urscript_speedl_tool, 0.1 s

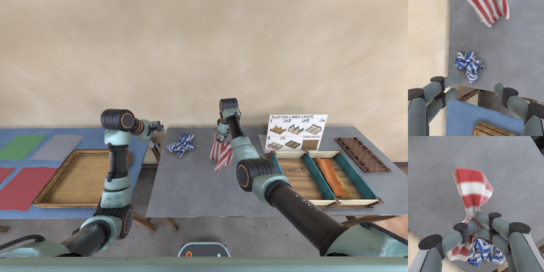R 109 598 505, 0 100 0, -63 0 -77, 0, tips 0 -6 143, 12 7 145, -12 7 145. L -212 485 430, 24 86 46, 0 47 -88, 52, tips 0 35 145, 12 -34 146, -12 -34 147. Base. Head 0 48. Camera 892, 0 74 67, 100 0 0

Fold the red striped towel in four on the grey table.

speedl(in_tool([-0.030, 0.005, -0.001, -0.01, 0.00, -0.41]), a=5) # right
rq_move(255) # right
set_thumb([0.000, 0.000, 0.000]) # right
set_index([0.000, 0.000, 0.000]) # right
set_middle([0.000, 0.000, 0.000]) # right
speedl(in_tool([0.000, 0.000, 0.000, 0.00, 0.00, 0.00]), a=5) # left
rq_move(149) # left
set_thumb([0.000, 0.000, 0.000]) # left
set_index([0.000, 0.000, 0.000]) # left
set_middle([0.000, 0.000, 0.000]) # left
set_base([0.000, 0.000, 0.00])
set_head([0.00, 0.00])
